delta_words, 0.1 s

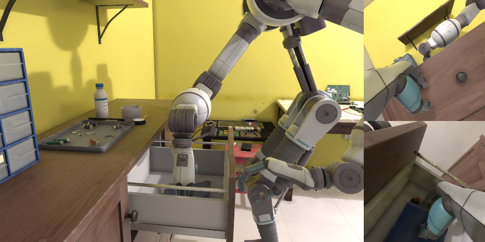R 19 470 794, 7 95 30, -17 30 -94, 60, tips 21 18 153, 30 98 154, 6 98 155. L 198 409 720, -70 70 11, 69 71 -12, 35, tips 21 -30 153, 30 -86 155, 6 -86 154. Camera 520, 0 26 97, 100 1 0

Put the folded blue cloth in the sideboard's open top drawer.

R down 15 near 3 tipaway 1 open 1t500500500i500500500m500500500 L right 0 open 1t500500500i500500500m500501500
